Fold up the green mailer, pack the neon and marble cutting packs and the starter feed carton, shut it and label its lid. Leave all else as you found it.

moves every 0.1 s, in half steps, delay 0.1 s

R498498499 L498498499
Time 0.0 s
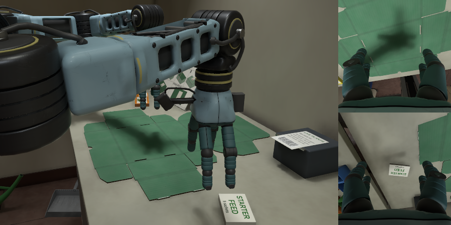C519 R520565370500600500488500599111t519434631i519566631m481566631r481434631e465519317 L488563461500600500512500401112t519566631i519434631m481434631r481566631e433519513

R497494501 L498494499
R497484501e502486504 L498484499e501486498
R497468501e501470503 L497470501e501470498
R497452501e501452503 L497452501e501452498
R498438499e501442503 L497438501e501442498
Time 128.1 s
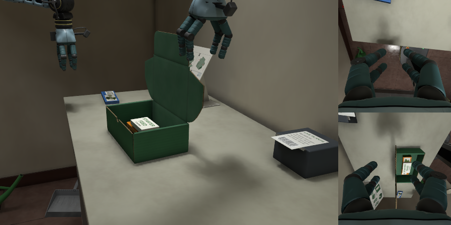C519 R522527436492599513410499456071t519457631i519544631m481544631r481457632e469483379 L409554533500600500544500410034t519526631i519475631m481475631r481526631e334486547

R499520497e500520507 L499520497e504518501
R499538497e499538504 L499538497e504536501
R498552499e499550504 L499552497e504550501
R497554498e499552504 L498554499e504552501
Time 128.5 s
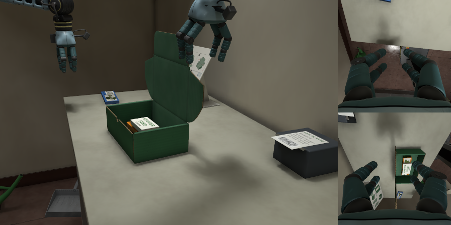C519 R522530436492599513410499456071t519457631i519544631m481544631r481457632e469486379 L409557533500600500544500410034t519526631i519475631m481475631r481526631e335488547

R497548498e499550504 L498546499e503550499
R497530498e498538506 L498530499e502540501
hold
hold
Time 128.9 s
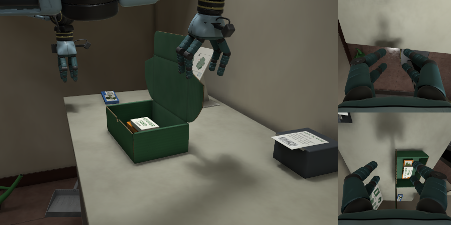C519 R522538436492599513410499456071t519457631i519544631m481544631r481457632e469494379 L409565533500600500544500410034t519526631i519475631m481475631r481526631e334496547

hold
hold
hold
R496490495t500508500i500492500m500492500r500507500 L508494496501506498500
R493484493t500512500i500489500m500489500r500511500 L520490492501514496500
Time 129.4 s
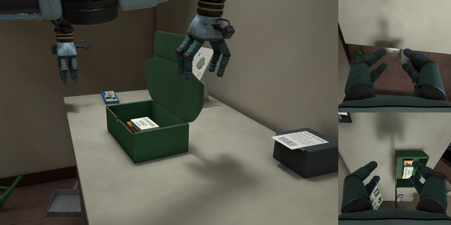C519 R522538436492599513410499456071t519457631i519544631m481544631r481457632e469495379 L409565533500600500544500410034t519526631i519475631m481475631r481526631e334497547

R495492494t500511500i500489500m500489500r500511500 L538482487503524492500
R498506496t500511500i500488500m500488500r500511500 L553476483502534489500
R498512499t500505500i500495500m500495500r500505500 L570468480503544485500
Rt500505500i500494500m500494500r500506500 L583462477502552482500
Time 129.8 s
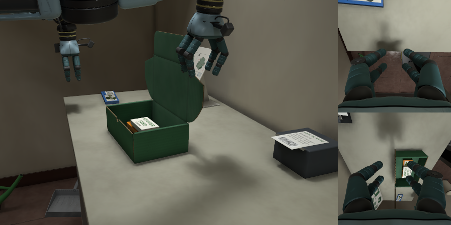C519 R522537436492599513410499456046t519470631i519532632m481532631r481468632e469495378 L414563532504600501533499406034t519526631i519475631m481475631r481526631e338497548

Rt500502499i500496499m500497499r500504499 L592460475502558479500
Rt500506499i500491498m500491498r500509498 L594458472502560479500
Rt500502499i500497499m500497499r500503499 L595456470499562480500
Rt500499500m500499500r500500501 L597456471497562479500
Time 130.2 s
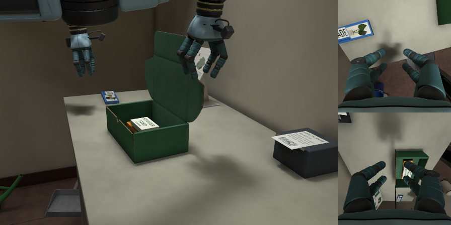C519 R522538436492599513410499456034t519475631i519526631m481526631r481474631e469495378 L429557528514599499502499400034t519526631i519475631m481475631r481526631e348495548

Ri500502501r500498501 L598456473495562479500
L597456474495560479500
L597458474492560480500
L597458474490560479500e576490481
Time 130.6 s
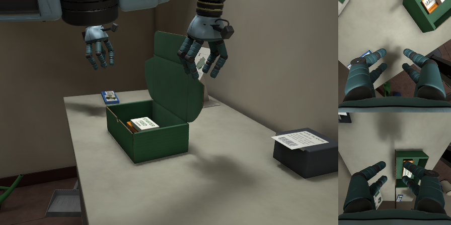C519 R522538436492599513410499456035t519474631i519525631m481525631r481475631e469495378 L446550524522597490467498406034t519526631i519475631m481475631r481526631e359494548

L597458474489562480500e582492476
L599456475488562482500e587496467
L598456477487560484500e599502458
L595460478486558485500e604506447
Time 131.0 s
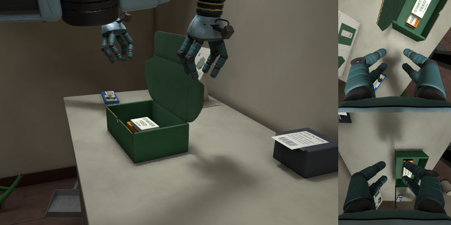C519 R522538436492599513410499456035t519474631i519526631m481525631r481475631e469495378 L463543519526593475435498424034t519526631i519475631m481475631r481526631e373492544

L585466478487552487500
L574478480488546489500
L553498485491532492500
L534518492495520494500
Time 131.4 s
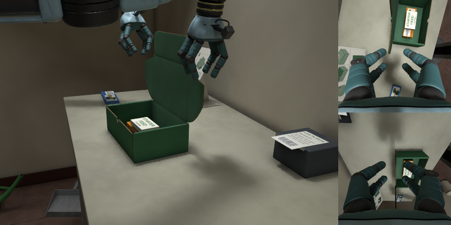C519 R522538436492599513410499456035t519474631i519526631m481525631r481475631e469496378 L478537516522589460415498448034t519526631i519475631m481475631r481526631e389493535

L517520497
L506512499499504497500
hold
hold
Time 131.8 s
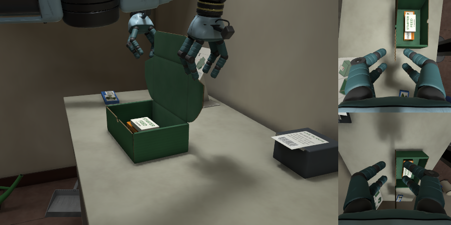C519 R522538436492599513410499456035t519474631i519526631m481525631r481475631e469496378 L483539515520587456410498456034t519526631i519475631m481475631r481526631e395495530

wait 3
L496500499
L494500501
hold
hold
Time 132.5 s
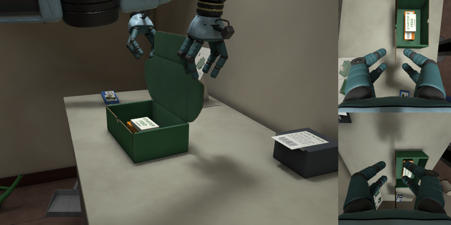C519 R522538436492599513410499456035t519474631i519526631m481525631r481475631e469496378 L483539515520587456410499456034t519526631i519475631m481475631r481526631e395495530

hold
R496510499t500504501i500495500m500496501r500506500 L498508492t500494500i500505500m500505500r500495500
R494524501 L500520486
R493536503t500505500i500495500m500495500r500506500 L503530481t500494500i500505500m500505500
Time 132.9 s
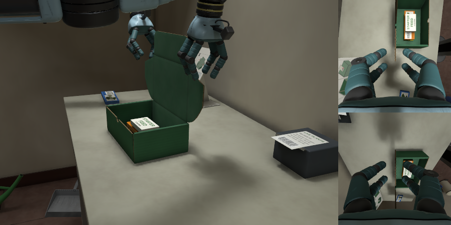C519 R522539436492599513410499456031t519476631i519524631m481524631r481477631e469496378 L483540515520587456410499456029t519523631i519477631m481477631r481524631e395496530

R494540505t500506500i500495500m500494500r500506500 L505536479t500494500i500505500m500505500r500495500
R494538505t500506500i500495500m500494500r500506500 L505536479t500494500i500505500m500505500
R494534505t500505500i500495500m500495500r500506500 L502532482t500494500i500505500m500505500r500496500
R493522503t500506500i500495500m500494500r500506500 L501520488t500494500i500505500m500505500r500496500
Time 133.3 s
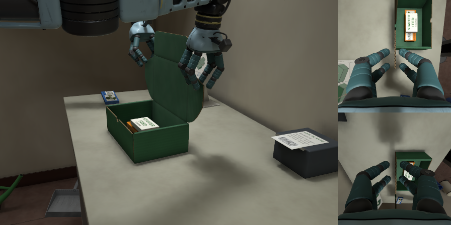C519 R521546437492599513410498456019t519483631i519518631m481517631r481484631e469499378 L484546511520587456410499456016t519515631i519483631m481482631r481518631e396498529

Rt500506500i500495500m500494500r500506500 Lt500494500i500505500m500505500r500496500
Rt500506500i500495500m500494500r500506500 Lt500494500i500505500m500505500r500496500
Rt500506500i500495500m500494500r500506500 Lt500494500i500505500m500505500r500496500
Rt500506500i500495500m500494500r500506500 L497498498i500505500m500505500r500496500
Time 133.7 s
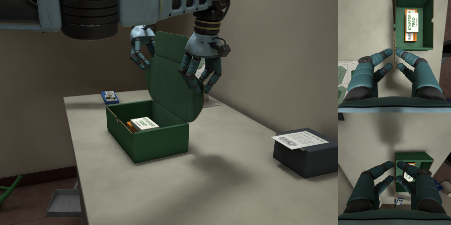C519 R521548437492599513410499456006t519490631i519512631m481511631r481491631e469500378 L485548510520587456410499456003t519508632i519489631m481488631r481514631e396499529

Rt500505500i500495500m500494500r500502500 L497498498500498500500t500499499i500505500m500505500r500496500
R494498498500506500500t500501499i500494499m500499499 L495498497500494500500t500500499i500500499m500501500r500496500
R492500497500514500500t500506497i500491496m500490495r500511495e498496492 L492498494500486500500i500500499r500496500
R486500495500524500500t500512493i500484491m500481489r500520489 L486498493500476500500r500496500
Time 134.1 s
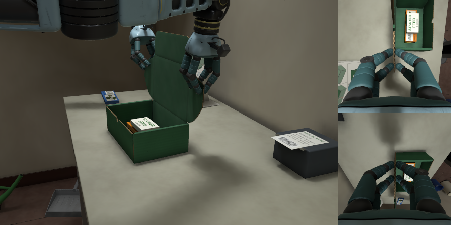C519 R521548437492599513410499457000t519493632i519509632m481509632r481492632e469500377 L485548510521587456411499454001t519508631i519490631m481491632r481509631e396499529

R481498492501536498500t500517491i500478487m500475486r500526485 L482498490500464500500r500495501
R474498492501548498500r500524485 L477498484500452500500t500496498i500506498m500507497r500496498
R471498493501558498500r500524486 L475498480501442498500t500490495i500514493m500517492r500488493
R467498495500566500500r500523486 L474498475501434498500t500485492i500522488m500526486r500481488
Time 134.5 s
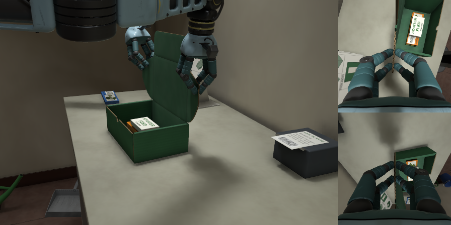C519 R518548436496599515403500478000t519494631i519507631m481508631r481495631e469501372 L482548509530588463423499436000t519507631i519491631m481490632r481505631e390498534

R467498499500570500500 L473498472499430497500t500484492i500521488m500526485r500481488
R466498501500572500500 L475498469498428499500t500485492r500482489
R465498505501572498500e497496476 L479498467498428499500
R467500506503572499500 L485498465498428499500m500524486
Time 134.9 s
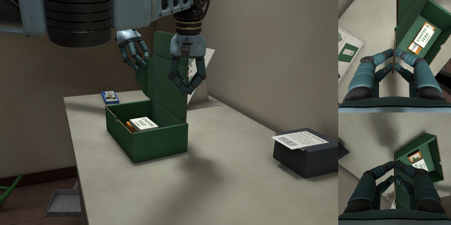C519 R513548436503599515402500517000t519494631i519507630m481508631r481495631e468502365 L479548505543588478454501411000t519506630i519493630m481491631r481504630e382494540

R467500509503572499500 L488500465499428497500
R469500513503572499500 L492500466499428497500
R472500517503572499500 L496498463499428497500
R472500520503572499500 L499498463499428497500
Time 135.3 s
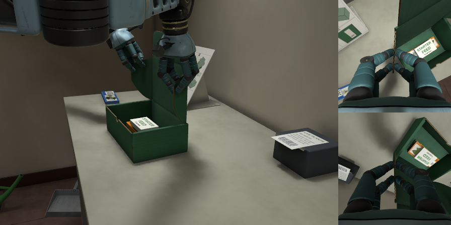C519 R508548437510599513417501556000t519494631i519507630m481508631r481494631e468501362 L477548500549587497493501400000t519506630i519493630m481491631r481505630e383490539

R474500521503572499500 L503498463499428497500
R475500522504570498500 L504500466501428496500
R474502521506568495500 L502502465501432491500
R470506516511558488500 L494506467504440483500
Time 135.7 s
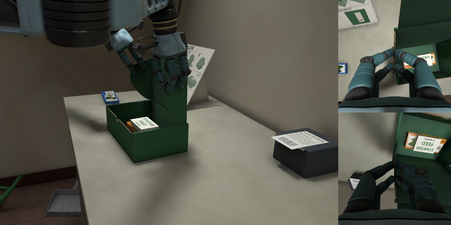C519 R505548441516598509446500584000t519494631i519507630m481507631r481494631e468502364 L477548494547586517534500406000t519506630i519492630m481492631r481505630e391489533

R466512508513546480500 L485512468507452476500
R462520496519530472500e492508458 L475520473512468467500
R459526489522516464500e486514442 L468526476517482461500
R458532484523504460500e482516437 L463532480520494460500
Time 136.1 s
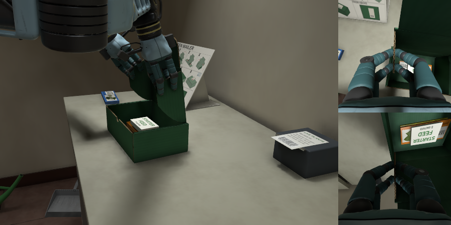C519 R500550442530595512469498595000t519494631i519507630m481507631r481494631e468504362 L475551490553578534556497417000t519506630i519493630m481492631r481505630e397489528

R460536480521498459500e478524439 L462536481520502460500
R465538481518494459500e478524444 L464536485519506465500
R469536481516492462500 L469534489517508471500
R476532486511492469500 L477528491515506478500
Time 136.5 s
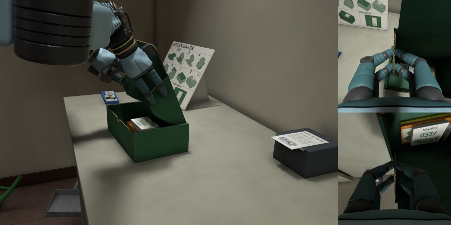C519 R494555439551583523468494594000t519494631i519507630m481507631r481494631e464507351 L469556487568560541555495417000t519506630i519492630m481492631r481505630e398493527

R482524490507494478500 L483520493510506485500
R489514495503496488500 L489512495
R494508498502498494500
L496500499500500500500
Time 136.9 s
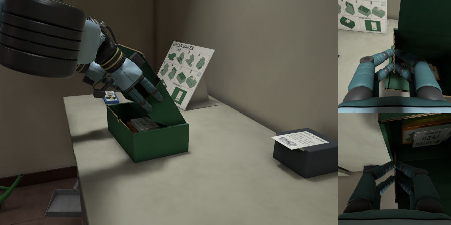C519 R492559437560575528464494593000t519494631i519507630m481507631r481494631e462509346 L467559486575551542552495415000t519505630i519492630m481492631r481505630e400496526

R498502499
L498498499
hold
Lt500493497i500511495m500513494r500490495
R500504500 Lt500501500i500501500m500499500r500499500
L491496499499502504500t500502500i500498500m500498500r500502500
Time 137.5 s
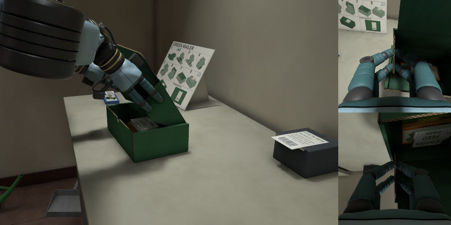C519 R491559437561574528464494593000t519494631i519507630m481507631r481494631e462509346 L467559486575551542552495415000t519506630i519492630m481491631r481506630e400496526

R500506500 L481494497500506507500t500504500i500496500m500496500r500504500
R498508499499500497500 L464492492498510513500t500511500i500490500m500491499r500512500
R495510497501498491500 L450488485494510523500t500523501i500475500m500477499r500523501e483474515
R492514497503498485500 L441488498491508528500t500532501i500468500m500463497r500533501e468468529
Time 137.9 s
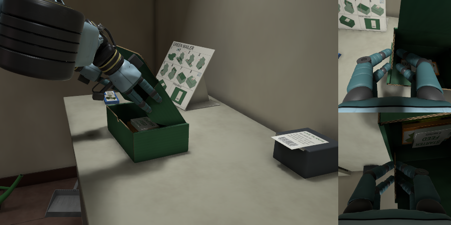C519 R491559437561574529464494593000t519494631i519507630m481507631r481494631e462510346 L463558485574555539549497413014t519514630i519484631m481483631r481513631e398495527

R489522495505496482500 L438488528489504531500t500531500i500470500m500465498r500532500
R486526493506496477500t500515492m500475485 L441488562486502531500i500481500m500481500
R486528493505494475500 L449490589483502529500m500494500r500512499
R487528494505494475500 L476486595474504524500t500503500
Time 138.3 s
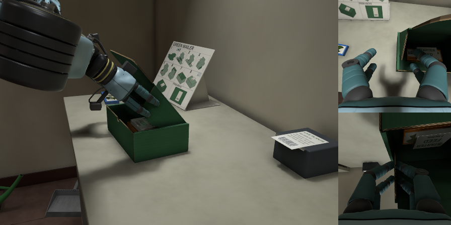C519 R489562436568565532462495592000t519494631i519507630m481507631r481494631e460512344 L453557490564569533547499412079t519548631i519453631m481449630r481546631e390490534

R490524493505494479500 L516476586462508517500
R495518494503496485500 L555466569451510512500
L580460557443514509500
R498506496 L598462537442520504500m500501501
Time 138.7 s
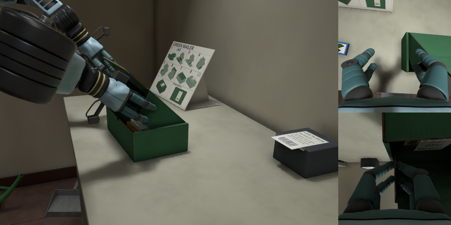C519 R488565436574556536458496591000t519494631i519507630m481507631r481494631e458516342 L456554503556582513543485411083t519549631i519451631m481450631r481549631e372487544

L608474515443528498500
L612490484452538492500
L611508457461546486500
L609522436468550483500
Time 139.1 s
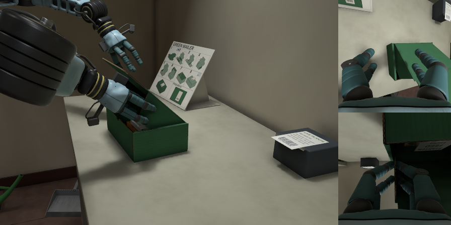C519 R488566435575556536458497591000t519494631i519507630m481507631r481494631e458516342 L474551504555581478528458414083t519549631i519450631m481450631r481549631e372489544

L605532427472550481500
L600536420475550480500
L595540417476546481500
L582544411481538485500
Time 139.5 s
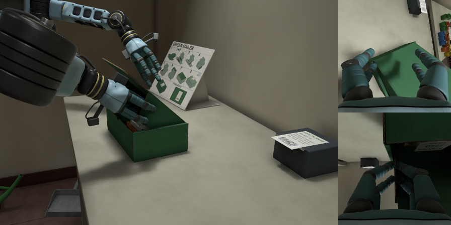C519 R488566435575556536458497591000t519494631i519507630m481507631r481494631e458516342 L492555493552570451499443418083t519549631i519450631m481451631r481549631e387502536

L566548407485526490500
L546550408492514494500
L531550412
L515548428
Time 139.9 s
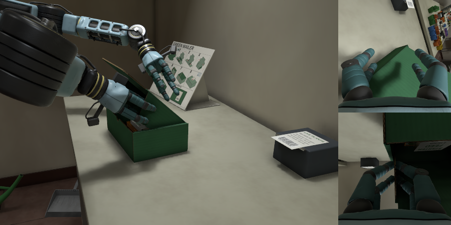C519 R488566435575556537458497591000t519494631i519507630m481507631r481494631e458516342 L503562479547563438484437424083t519549631i519450631m481451631r481549631e401513521

L500542450
L492532473
hold
hold
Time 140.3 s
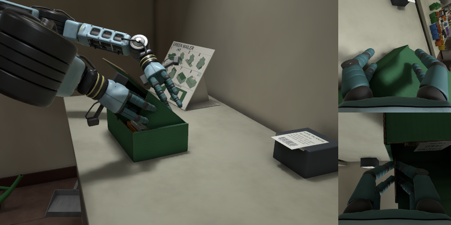C519 R488566435575556537458497591000t519494631i519507630m481507631r481494631e458516342 L505569471547563438483437424083t519549631i519450631m481451631r481549631e404517515

hold
L497500498
hold
R501502498498500499500t500511495i500484492m500481490r500518490
R501500498494496498500t500504498i500494497m500493497r500506497
R501500498489494495500t500499500i500501500m500501500r500499500
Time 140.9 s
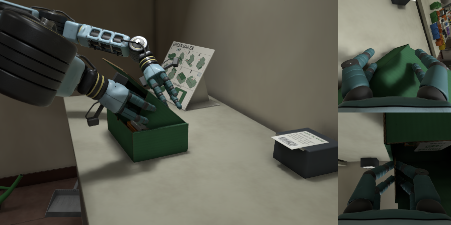C519 R488566435575556536458497591000t519494631i519507631m481508631r481494631e458516342 L504569470547563438483437424083t519549631i519450631m481451631r481549631e404518515

Rt500497500i500503500m500503500r500497500 Lm500500499
R497500501494496498500t500495500i500505500m500505500r500495500
R486492495495498504500t500486500i500515500m500514499r500485499
R473480486493500510500i500511500m500511499
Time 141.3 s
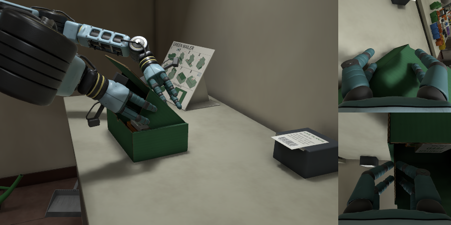C519 R488566435575556536456502590004t519490631i519511631m481511631r481491631e458516342 L504569470547563438483437424083t519549631i519450631m481450631r481549631e404518515

R464466475489500519500t500492500i500507500m500507500r500491500
R463460463486500527500t500498500r500497500
R483466443484500535500 Lm500500501
R508478424482500536500
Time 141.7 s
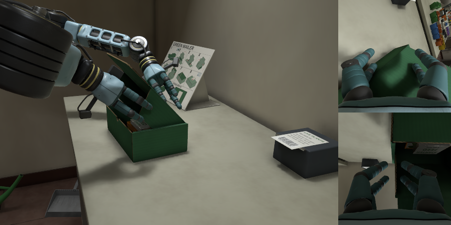C519 R483562431569564533455502589026t519479631i519521631m481521631r481479631e458512339 L504569470547563438484437424083t519549631i519450631m481451631r481550631e404518515

R522486425485500533500
R523490438490500525500 Lr500500501
R515494464494500515500
hold
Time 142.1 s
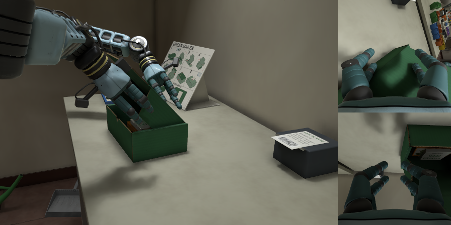C519 R485559420555579527454501589026t519479631i519521631m481521631r481479631e452505329 L504569470547563438484437424083t519549631i519450631m481450631r481550631e404518515

Lr500499500
hold
hold
R496492499494496501500t500505500i500495500m500494500r500505500
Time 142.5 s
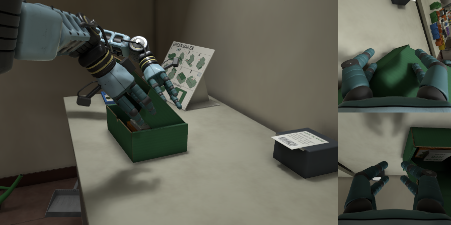C519 R486559418553581526454501589026t519479631i519521631m481521631r481479631e451504328 L504569470547563438484437424083t519549631i519450631m481451631r481550631e404518515

R492486497491490503500
R491476496484480506500t500505500m500494500r500505500
R486466495479472510500t500505500i500495500m500494500r500505500
R482454495469460513500t500505500i500495500m500494500r500505500
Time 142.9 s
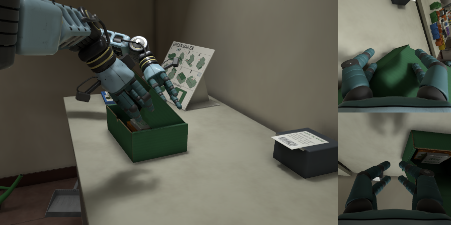C519 R485557417549584525448505585016t519484631i519516631m481515631r481484631e451503328 L504569470547563438484437424083t519549631i519450631m481451631r481550631e404518515

R477446499465452515500t500505500m500494500r500505500e518470517
R471442504462446513500t500505500i500495500m500494500r500505500 Lr500499500
R465442515463444509500t500505500i500495500m500494500r500505500
R457448531466440501500t500505500i500495500m500495500r500505500
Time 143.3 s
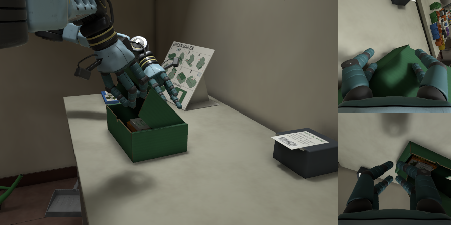C519 R482548417537591519427516566004t519491631i519511631m481508631r481489631e453499329 L504569470547563438484437424083t519549631i519450631m481451631r481550631e404518515

R449452547470438494500t500505500i500495500r500505500
R444456561475438488500t500501500i500497500r500503500
R443458570477436484500t500505498i500493497m500491496r500508497
R442462579478436483500t500504498i500494497m500493497r500506497
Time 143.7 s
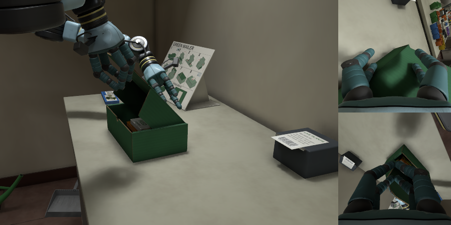C519 R473541424534593516410527533000t519494632i519508632m481506632r481492632e459496338 L504569470547563438484437424083t519549631i519450631m481451631r481550631e404518515

R443464587479436481500m500493497r500506497
R445466603479438481500i500495498
R450470616480440484500e529468636
R455474617481444485500m500494497r500505498e518468631
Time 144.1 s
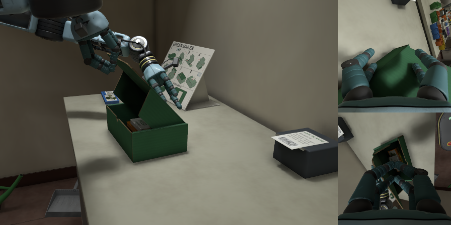C519 R465535439538591517408539494000t519495631i519507631m481505632r481493631e466492355 L504569470547563438484437424083t519549631i519450631m481451631r481550631e404518515

R461478607483452486500i500495498 Lr500498500
R470484583488462489500
R478488560491474492500
R488492535496484495500t500503499m500495498
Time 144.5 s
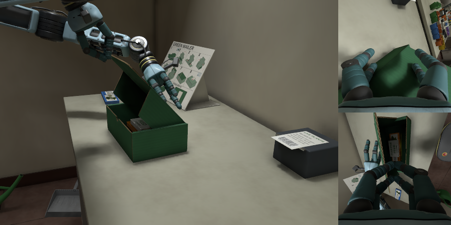C519 R459531457539590518416543466000t519495631i519507631m481505631r481493631e468487376 L504569471547563438484437424083t519549631i519450631m481451631r481549631e404518515

Ri500496498
Rr500504498
Lr500499500
R498500499t500502498m500495497
hold
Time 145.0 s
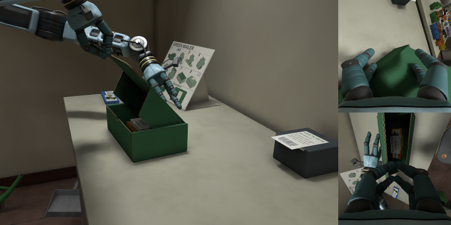C519 R458531460540590519419544462000t519495631i519507631m481505631r481492631e468486381 L504569470547563438484437424083t519549631i519450631m481451631r481549631e404518515

R505494503499500502500
R518484510499500504500m500496498
R525484512498500506500r500504498
R520496509
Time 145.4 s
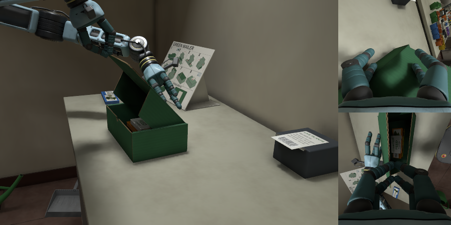C519 R460529461539590519418543461000t519494630i519507631m481505631r481493631e468486381 L504569470547563438484437424083t519549631i519450631m481451631r481549631e404518515

R514512507
R509524504499500497500
R505528503501500496500
R497526501503500495500m500496498 Lr500500501
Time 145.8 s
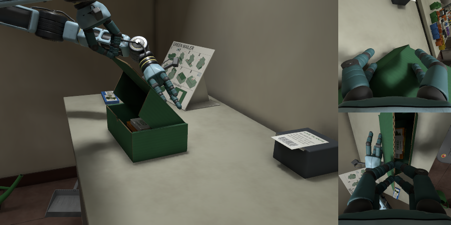C519 R463531462538591518418542461000t519494630i519507631m481505631r481493631e468487381 L504569470547563438484437424083t519549631i519450631m481451631r481549631e404518515

R492526497504500493500t500504499i500494497m500492496r500506497
R492530494503500492500m500491496r500507497
R490536493504500491500m500490496
R488538492505500489500 Lm500501499
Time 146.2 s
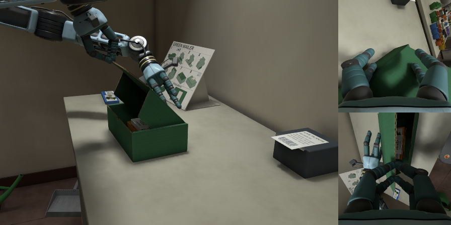C519 R461535462541589520420546462000t519496630i519506630m481505630r481494630e468488381 L504569470547562438483437424083t519549631i519450631m481450631r481549632e404518514

R487542491505502489500i500493497m500489496 Lr500501499
R487542494506502487500t500502499m500490496r500507497
R489546495506502487500t500503499m500489495r500508497 Lm500502500
R491548496506500487500 L496500499499500502500
